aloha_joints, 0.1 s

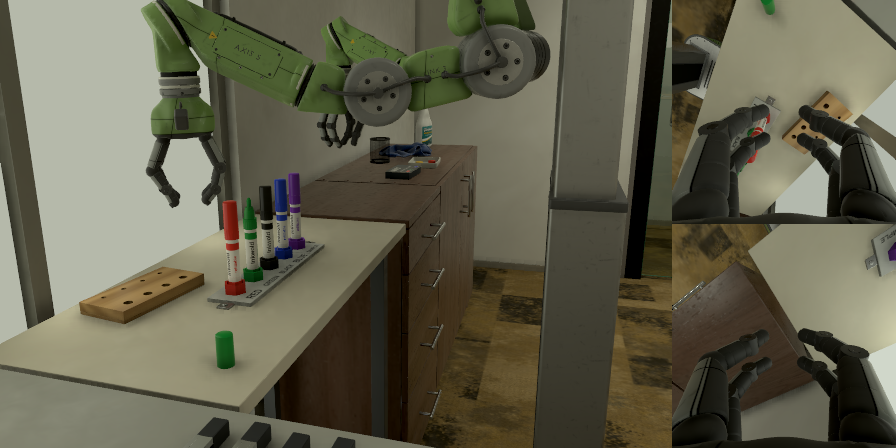R joints 23 -25 92 47 118 150 35, 442 -351 205, 0 0 -100, 50 87 0, 31, tips 19 -24 147, 18 24 146, -18 23 147, -18 -23 146. L joints 18 -20 85 51 69 -158 -99, 462 319 205, 0 -1 -100, 86 50 -1, 32, tips 19 24 147, 18 -24 147, -18 -24 146, -18 24 146. Torso joints 785. Base. Camera -64 1125 398, 33 -91 -25, -94 -33 -2
[0.315, -0.349, 1.490, 0.886, 1.211, -2.757, -1.727, 0.25, 0.019, 0.024, 0.147, 0.018, -0.024, 0.147, -0.018, -0.024, 0.146, -0.018, 0.024, 0.146, 0.401, -0.441, 1.608, 0.821, 2.052, 2.627, 0.603, 0.25, 0.019, -0.024, 0.147, 0.018, 0.024, 0.146, -0.018, 0.023, 0.147, -0.018, -0.023, 0.146, 0.785, 0.000, 0.000, 0.000]

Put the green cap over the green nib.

[0.330, -0.332, 1.472, 0.891, 1.200, -2.755, -1.747, 0.26, 0.019, 0.024, 0.147, 0.018, -0.025, 0.147, -0.018, -0.024, 0.146, -0.018, 0.024, 0.146, 0.401, -0.440, 1.608, 0.821, 2.052, 2.626, 0.603, 0.25, 0.019, -0.023, 0.146, 0.018, 0.024, 0.147, -0.018, 0.023, 0.147, -0.018, -0.023, 0.147, 0.785, 0.000, 0.000, 0.000]
